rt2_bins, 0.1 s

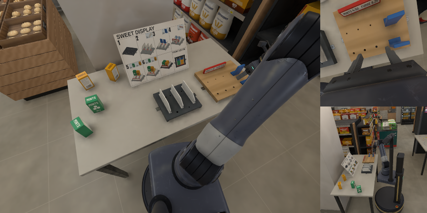R 441 -385 989, 30 9 -95, 27 -96 0, 68. Base. Head -9 58. Camera 8 141 1505, 52 -8 -85, -16 -99 0

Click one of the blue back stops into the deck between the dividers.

0 127 109 128 128 128 128 97 128 128 128 128 128
